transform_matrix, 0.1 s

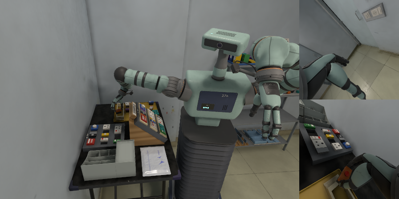R -134 -625 93, 14 11 -98, 59 -81 0, 39, tips 12 13 105, 17 65 105, 3 66 105. L 534 -7 502, 0 0 -100, -100 0 0, 81, tips 13 10 103, 18 -89 104, 3 -90 105. Base. Camera 956 -258 783, -88 -10 -47, -12 99 1
right matrix: 0.795 0.590 0.144 -0.134 0.580 -0.808 0.107 -0.625 0.180 -0.002 -0.984 0.093; gripper: 0.039; thumb: 0.012 0.013 0.105; index: 0.017 0.065 0.105; middle: 0.003 0.066 0.105
left matrix: 0.000 -1.000 -0.001 0.534 -1.000 0.000 -0.001 -0.007 0.001 0.001 -1.000 0.502; gripper: 0.081; thumb: 0.013 0.010 0.103; index: 0.018 -0.089 0.104; middle: 0.003 -0.090 0.105
base: 0.000 0.000 0.000

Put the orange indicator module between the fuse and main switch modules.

right matrix: 0.892 0.425 0.154 -0.097 0.418 -0.905 0.074 -0.674 0.171 -0.001 -0.985 0.094; gripper: 0.025; thumb: 0.014 0.036 0.099; index: 0.017 0.050 0.102; middle: 0.004 0.057 0.103
left matrix: 0.000 -1.000 -0.002 0.534 -1.000 0.000 -0.002 -0.007 0.002 0.002 -1.000 0.502
